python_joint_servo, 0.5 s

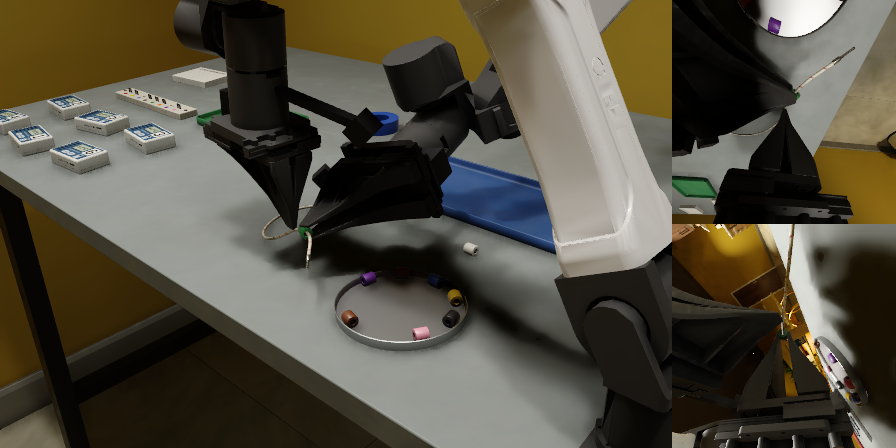R joints 53 52 85 -28 49 -88, 397 270 56, -9 97 -24, -23 -25 -94, 11. L joints 5 29 82 66 90 -3, 426 272 57, 5 0 -100, 14 99 1, 0. Camera -32 698 358, 61 -65 -45, -75 -66 -5
right.servo_j([0.918, 0.901, 1.483, -0.489, 0.854, -1.530])
right.gripper.move(0.011)
left.servo_j([0.085, 0.502, 1.439, 1.146, 1.576, -0.060])
left.gripper.move(0.000)

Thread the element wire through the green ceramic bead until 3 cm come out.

right.servo_j([0.918, 0.901, 1.483, -0.487, 0.843, -1.530])
right.gripper.move(0.009)
left.servo_j([0.090, 0.437, 1.533, 1.096, 1.560, -0.211])
